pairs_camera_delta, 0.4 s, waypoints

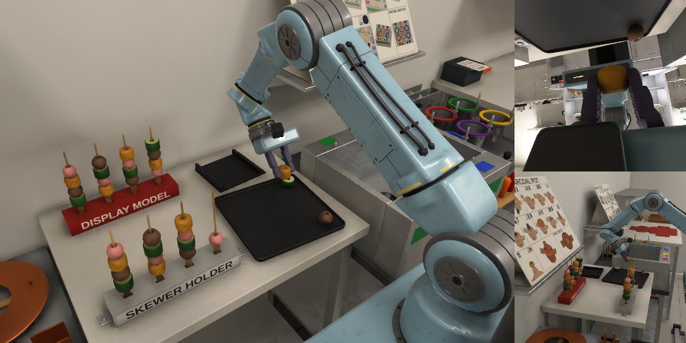R 50 1 962, 36 93 0, 82 -32 47, 28. Base. Camera 669, 0 -82 -57

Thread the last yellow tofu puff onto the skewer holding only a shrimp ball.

position x=-49 y=-18 z=-77 rotation rx=-0.2 ry=+0.0 rz=+0.0 grip=-2
